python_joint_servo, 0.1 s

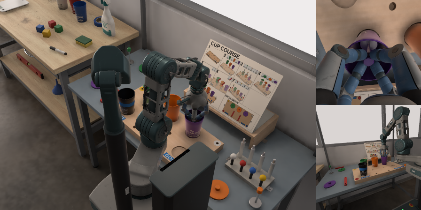R joints 60 25 -1 130 0 51 -33, 169 -418 115, 0 0 -100, 62 -79 0, 16, tips 0 -17 157, 17 0 156, 0 18 156, -18 0 156. Torso joints 594. Base. Camera -557 462 1226, 55 -49 -68, -67 -74 0
arm.servo_j([1.040, 0.440, -0.014, 2.271, 0.002, 0.888, -0.575])
arm.gripper.move(0.016)
arm.move_thumb(0.000, -0.017, 0.157)
arm.move_index(0.017, 0.000, 0.156)
arm.move_middle(0.000, 0.018, 0.156)
arm.move_ring(-0.018, 0.000, 0.156)
torso.move(0.594)
base.move(0.000, 0.000, 0.000)

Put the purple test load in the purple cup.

arm.servo_j([1.040, 0.441, -0.011, 2.278, 0.002, 0.875, -0.575])
arm.gripper.move(0.001)
arm.move_thumb(0.000, -0.005, 0.150)
arm.move_index(0.000, 0.000, 0.146)
arm.move_middle(0.001, -0.003, 0.144)
arm.move_ring(-0.001, 0.000, 0.147)
